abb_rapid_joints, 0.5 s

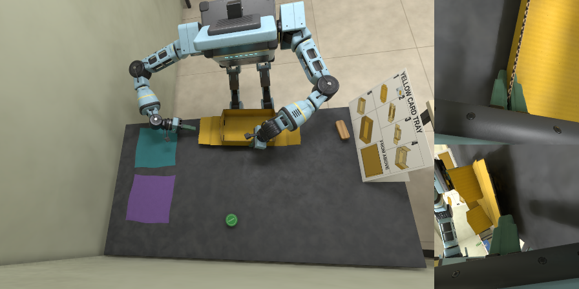R joints 84 78 -69 100 -35 61 -2, 453 -302 844, 5 88 -47, -2 -47 -88, 0. L joints 109 26 -82 86 -84 67 -37, 560 17 832, -2 -50 -87, -100 4 0, 2. Torso joints 343. Base. Camera 1021 102 2036, -36 -20 -91, -2 98 -21
T_ROB_R: MoveAbsJ [83.5,77.9,-68.9,100.5,-34.7,61.0,-1.7], vmax, fine, tool0;
T_ROB_R: g_MoveTo 0.0;
T_ROB_L: MoveAbsJ [108.8,25.5,-81.9,85.5,-84.3,67.0,-36.9], vmax, fine, tool0;
T_ROB_L: g_MoveTo 2.3;
Set_torso [343.1];
Set_base [0.0,0.0,0.0];

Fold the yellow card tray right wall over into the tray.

T_ROB_R: MoveAbsJ [83.6,77.8,-69.0,100.4,-34.8,61.0,-1.8], vmax, fine, tool0;
T_ROB_L: MoveAbsJ [106.0,29.0,-77.9,87.2,-80.2,63.8,-41.1], vmax, fine, tool0;
T_ROB_L: g_MoveTo 0.0;
Set_base [-0.1,0.0,0.0];
